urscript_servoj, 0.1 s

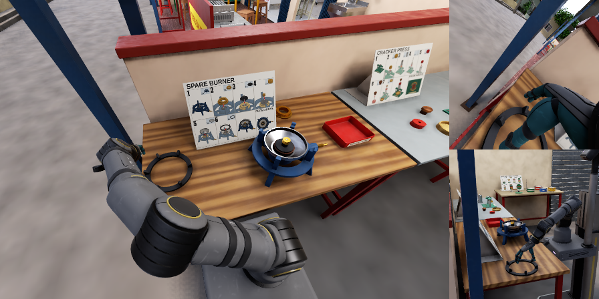R joints -86 45 -56 86 12 39 43, 471 351 913, 0 0 -100, 100 -5 0, 81, tips 13 -10 103, 18 89 104, 3 90 105. Torso joints 489. Base. Camera 13 139 1456, 62 -17 -77, -27 -96 0
servoj([-1.5084, 0.7843, -0.9770, 1.4940, 0.2158, 0.6849, 0.7574])
rq_move(0)
set_thumb([0.013, -0.010, 0.103])
set_index([0.018, 0.089, 0.104])
set_middle([0.003, 0.090, 0.105])
set_torso([0.489])
set_base([0.000, 0.000, 0.0000])

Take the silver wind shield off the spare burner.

servoj([-1.5128, 0.7127, -1.0145, 1.4117, 0.1786, 0.8148, 0.7343])
set_thumb([0.012, -0.011, 0.103])
